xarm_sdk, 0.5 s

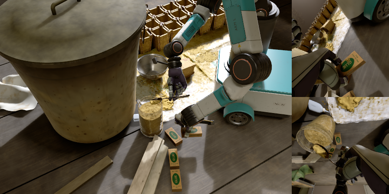R 311 289 237, -2 100 -8, -33 -8 -94, 0, tips 15 41 121, 23 54 121, 6 55 122, -8 29 64, -17 31 56. L 238 344 86, 8 15 -98, -25 96 13, 36, tips 15 -19 122, 24 -71 123, 6 -71 122, -8 -28 65, -16 -31 57. Camera 183 1193 1204, 18 -67 -72, -98 -22 -4
right.set_servo_cartesian([311.4, 289.0, 237.2, -94.9, 19.1, -0.3])
right.set_gripper_position(0)
right.move_thumb(15.4, 41.4, 120.6)
right.move_index(23.3, 53.8, 120.9)
right.move_middle(6.1, 55.0, 122.2)
right.move_ring(-7.9, 29.0, 64.0)
right.move_little(-17.2, 30.9, 56.3)
left.set_servo_cartesian([238.3, 344.1, 86.0, 172.8, 6.8, -166.3])
left.set_gripper_position(333)
left.move_thumb(15.3, -19.4, 121.5)
left.move_index(23.7, -70.7, 123.1)
left.move_middle(6.5, -71.1, 122.5)
left.move_ring(-7.7, -28.2, 65.0)
left.move_little(-16.3, -30.9, 56.6)

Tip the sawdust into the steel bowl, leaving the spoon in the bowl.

right.set_servo_cartesian([330.6, 295.6, 244.0, -91.4, 38.9, -3.6])
right.move_thumb(16.5, 52.4, 115.6)
right.move_index(22.2, 48.8, 118.9)
right.move_middle(6.1, 51.1, 120.4)
right.move_ring(-8.2, 29.2, 63.1)
right.move_little(-17.0, 31.0, 57.4)
left.set_servo_cartesian([238.4, 344.0, 86.1, 172.7, 6.8, -166.3])
left.set_gripper_position(200)
left.move_thumb(16.4, -29.9, 119.5)
left.move_index(22.8, -62.7, 121.9)
left.move_middle(6.3, -66.8, 121.4)
left.move_ring(-7.9, -28.3, 63.2)
left.move_little(-15.7, -31.0, 57.5)
